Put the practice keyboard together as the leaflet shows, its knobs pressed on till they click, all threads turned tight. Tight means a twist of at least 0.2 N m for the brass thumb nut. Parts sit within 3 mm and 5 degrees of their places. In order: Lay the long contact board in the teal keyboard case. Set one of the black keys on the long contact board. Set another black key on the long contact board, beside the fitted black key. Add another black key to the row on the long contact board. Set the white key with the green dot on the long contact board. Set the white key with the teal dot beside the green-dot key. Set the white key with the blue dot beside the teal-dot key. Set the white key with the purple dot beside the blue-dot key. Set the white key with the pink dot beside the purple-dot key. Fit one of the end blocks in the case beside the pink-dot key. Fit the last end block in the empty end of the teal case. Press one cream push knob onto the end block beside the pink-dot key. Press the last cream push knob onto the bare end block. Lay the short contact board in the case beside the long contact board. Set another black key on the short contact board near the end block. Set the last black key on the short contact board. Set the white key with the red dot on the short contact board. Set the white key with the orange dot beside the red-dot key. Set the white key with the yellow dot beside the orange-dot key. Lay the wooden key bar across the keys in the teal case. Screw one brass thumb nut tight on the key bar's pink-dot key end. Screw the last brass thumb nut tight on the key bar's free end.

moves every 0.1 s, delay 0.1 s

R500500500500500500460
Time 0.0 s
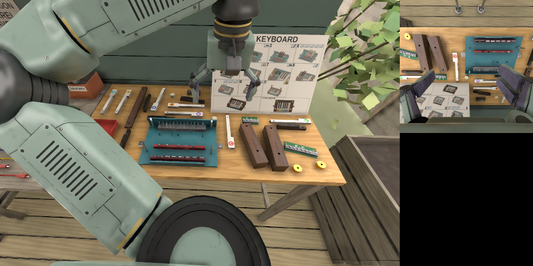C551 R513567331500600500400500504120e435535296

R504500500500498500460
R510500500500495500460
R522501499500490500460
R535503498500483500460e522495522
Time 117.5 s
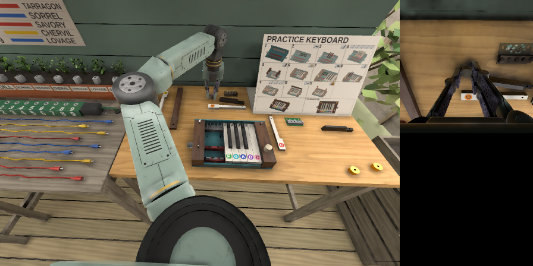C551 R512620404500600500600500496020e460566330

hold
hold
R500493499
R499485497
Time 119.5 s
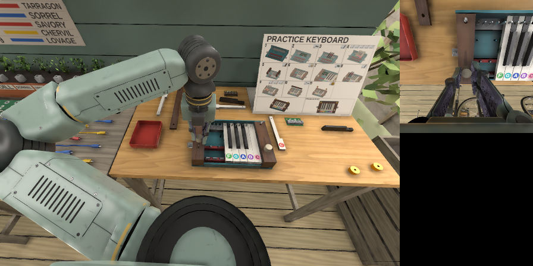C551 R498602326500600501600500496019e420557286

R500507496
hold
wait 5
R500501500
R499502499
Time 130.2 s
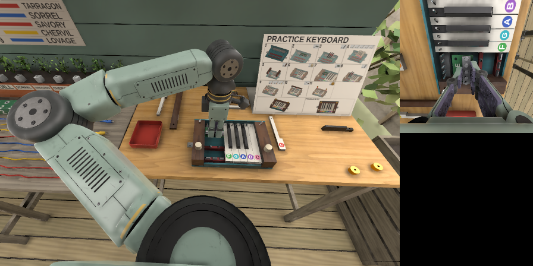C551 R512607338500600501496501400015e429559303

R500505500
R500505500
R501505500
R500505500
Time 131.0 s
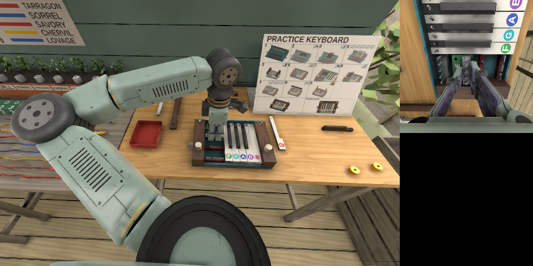C551 R512612337500600500496500400015e429561303

R500505500
R500505500
R500506500
R500506500
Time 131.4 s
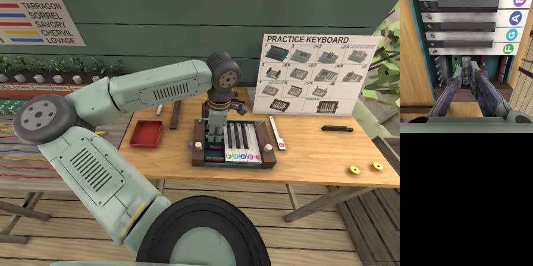C551 R512614337500600501496501400015e429562303

R500506500
R500505500
R500505501
R500506501
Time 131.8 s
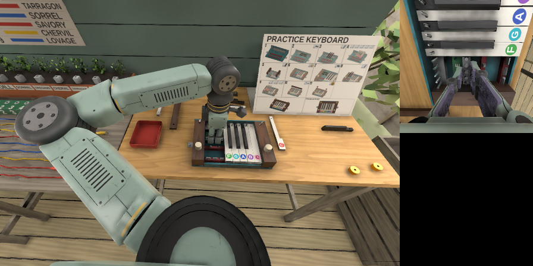C551 R512616337500600500496500400015e429563303

R500506501
R500504501
R500502501
hold
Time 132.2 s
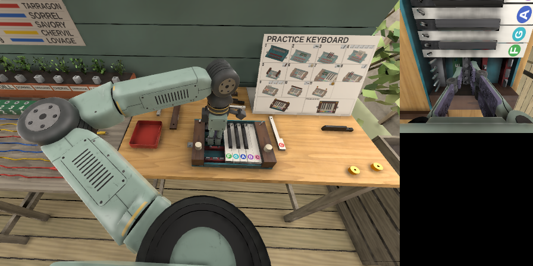C551 R512618337500600500496500400015e429564304

hold
R500500500500500500500
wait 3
R500500500500500500510
R500500500500500500505
hold
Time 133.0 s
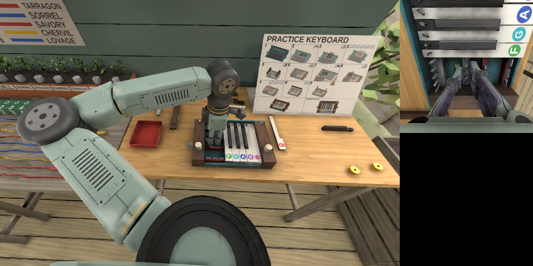C551 R512618337500600500496500400017e429564304

hold
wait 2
R500494500
R500486501501500500504
R501474506
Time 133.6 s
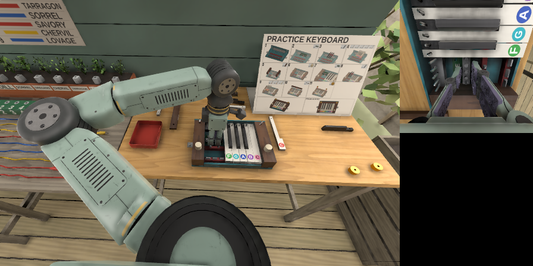C551 R512617337500600500496500400020e429563303

R504465512500501500500
R510458524499502500500
R515458536500503500500
R520458548500504500500
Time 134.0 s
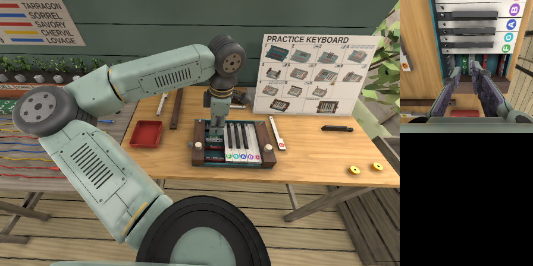C551 R514604343500600501495501400024e433557306

R523462555500504500500
R524473558500504500500
R523484559501504500500
R523494559501505500500
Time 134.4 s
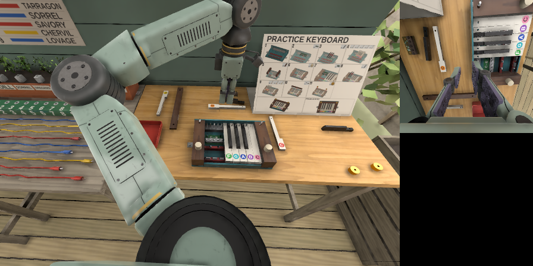C551 R523588364500600500489500401024e449549318

R523499558501505500500
R521501551501504501500
R516501540502503501500
R510502528
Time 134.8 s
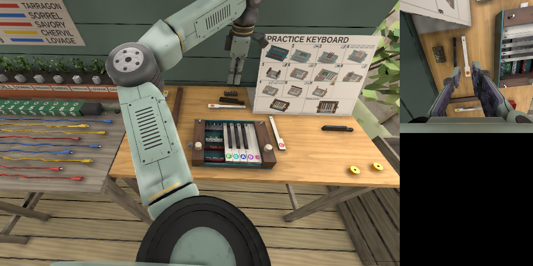C551 R532586387500600498483498402024e468549329

R505504516502501500500
R502504507
hold
hold
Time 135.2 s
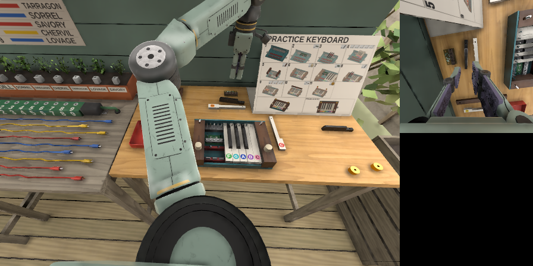C551 R535587396500600500481500402024e476550332

hold
R500503500
R500508500
R500515501
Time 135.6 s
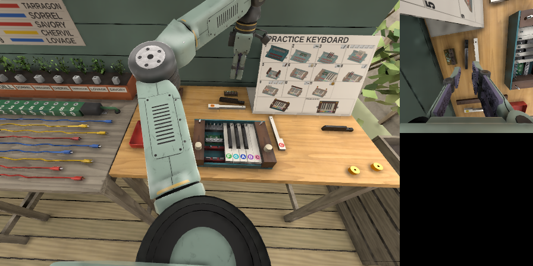C551 R535587396500600501481500402024e475550332

R500520501
R501525501
R501528500
R501531500
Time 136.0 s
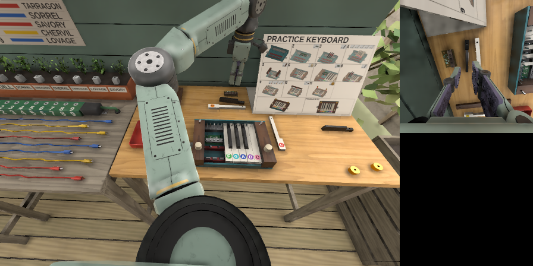C551 R535595396500600500481500402024e474554333

R500532500
R500531500
R500530500
R499526500
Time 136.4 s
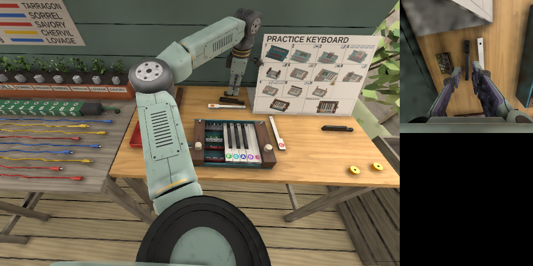C551 R536608396500600500481500402024e471560333

R499522500
R500516500
R500511500
R500505500
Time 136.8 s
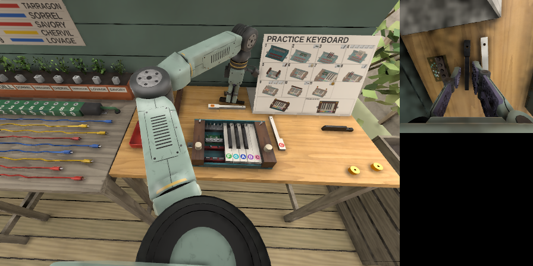C551 R535618396500600500481500402024e470565334

hold
hold
R501500500500500500476
hold
hold
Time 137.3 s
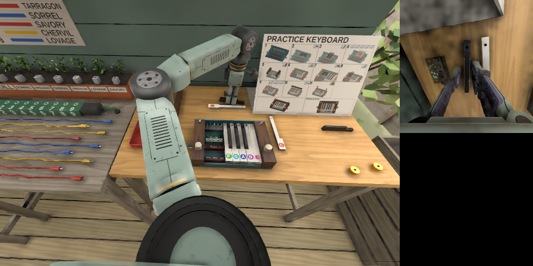C551 R535619396500600500481500402024e470565334

hold
hold
hold
hold
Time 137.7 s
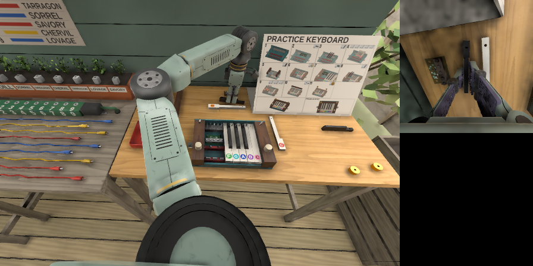C551 R535619396500600500481500402012e470565334

hold
hold
hold
R500492500
R500483500
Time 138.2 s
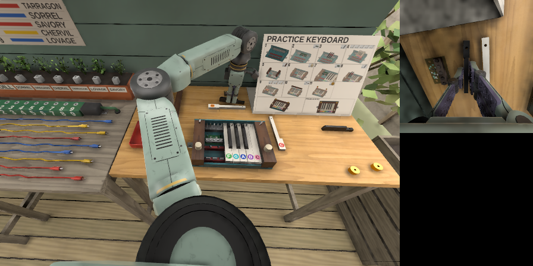C551 R535619396500600500481500402011e470565334

R500469500
R500460500
R500455500
R500453499
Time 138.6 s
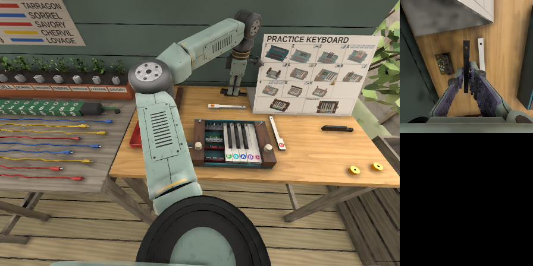C551 R536605396500600501481501402011e471560333

R500456499
R499463499500499500500
R497475495500495500500
R494487487500488500500
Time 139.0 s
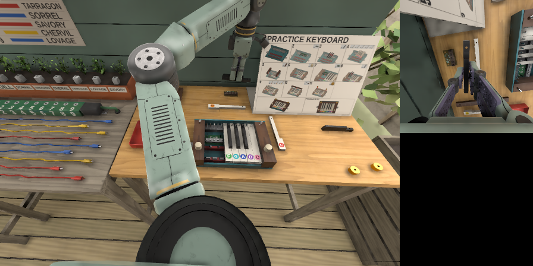C551 R535588395500600501482501402011e475551332

R487496473500477500500
R481499461500466500500
R477499452499457499500
R474500446499452499500e454490470
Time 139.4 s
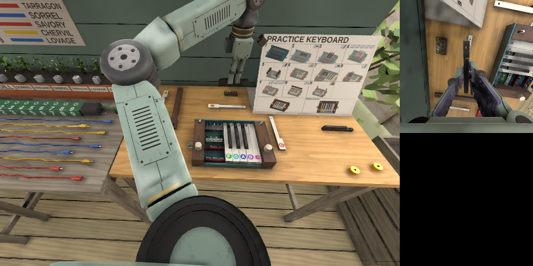C551 R531586385500600502512502401011e465547327

R473503444499450499500
R472507442498449500500
R473517442498449500500e460492460
R474529445498451500500e460509465
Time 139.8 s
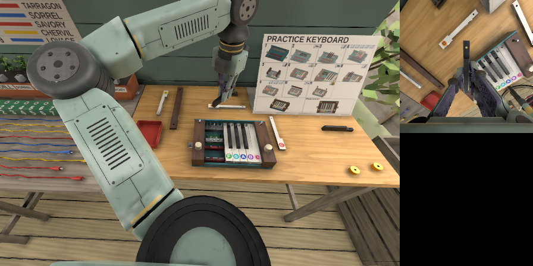C551 R518588359499600502580501440011e446542312

R478537454499459499500e466515471
R483539463499467499500
R489530476499479500500
R494520488499489500500
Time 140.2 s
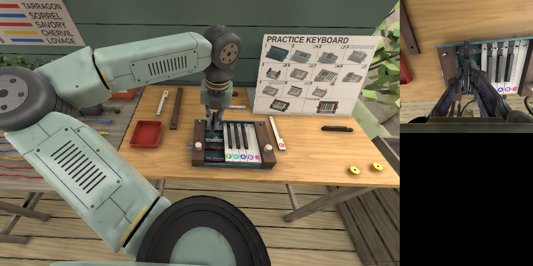C551 R510604341500600501600501491011e431545299

R498509497
hold
hold
R500500500
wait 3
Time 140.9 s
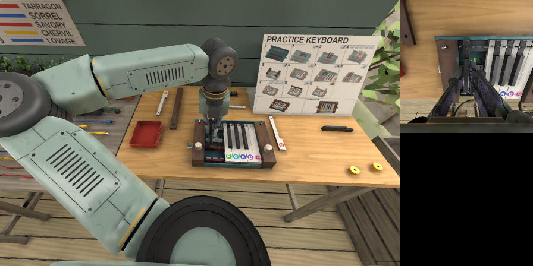C551 R509607340500600500600500496011e429546297

hold
R500501499
R500502499499500500500
R500504500
R500505500
R500505500
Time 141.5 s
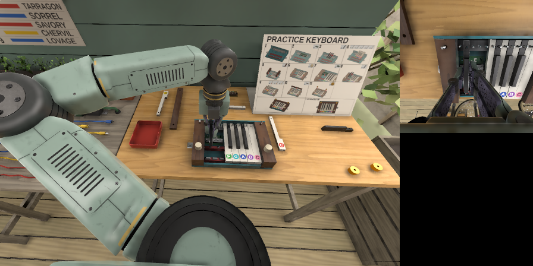C551 R509608339500600500600500496011e429547297

R500505500
R500505500
R500505500
R500504500
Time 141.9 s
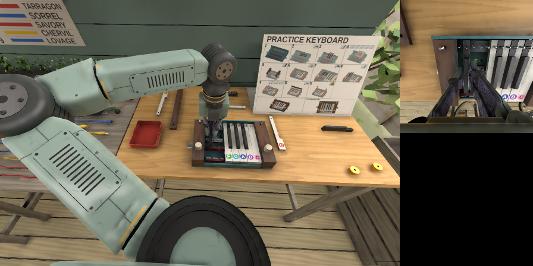C551 R509610339500600499600500496011e429548297

R500505500
R500505500
R500505499
R500505499
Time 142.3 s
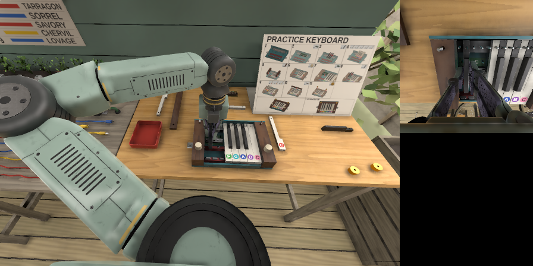C551 R509612339500600499600500496011e429548298

R500504500
hold
hold
R500501500500500500510
R500501500500500500504
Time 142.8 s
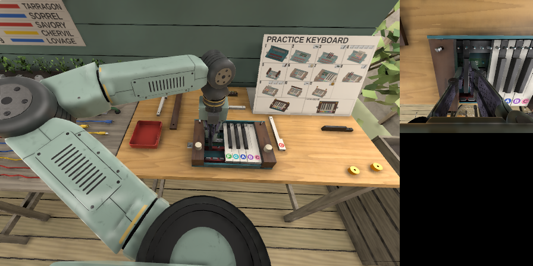C551 R509613340500600500600500496011e429549298

hold
hold
hold
hold
R500492500
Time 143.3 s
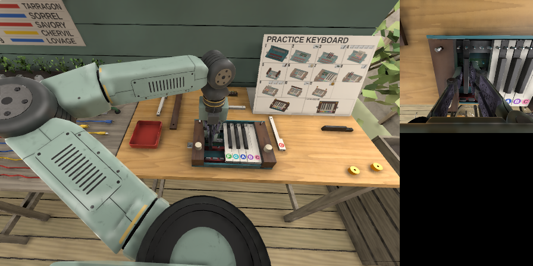C551 R509614339500600500600500496016e429549298

R501484500500500500509
R507475500500502500500
R516472501500505500500
R531478503500511500500e522494524
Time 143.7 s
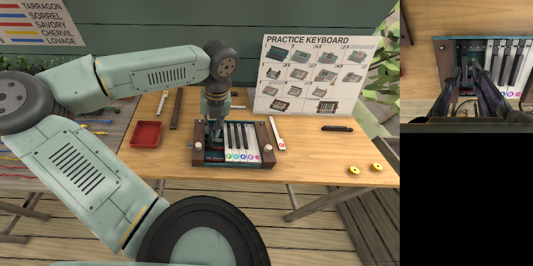C551 R511606339500600500600500494025e430546298

R545489505500516500500e531511542
R556497507500520500500e541515550
R565500507500523500500
R566501507500524500500
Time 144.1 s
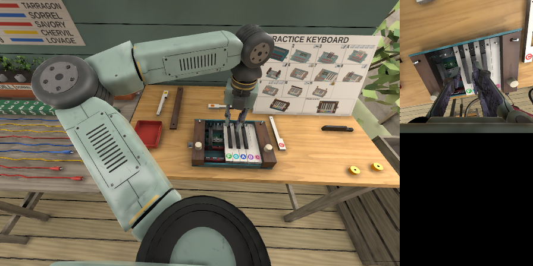C551 R531601342500600500595500470025e442548312

R567501507500524500500
R567501507500524499500
R566500507501524499500
R567500508501524499500
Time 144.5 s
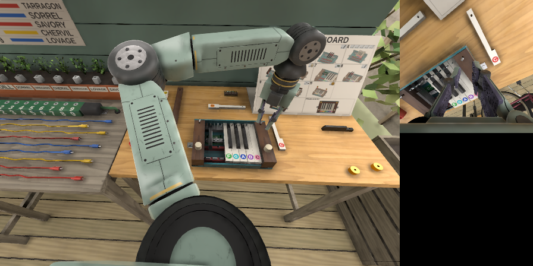C551 R559601345499600499579500439025e467548328

R567501508501524499500
R566501508501524499500
R567500507501524499500
R566500507501524499500
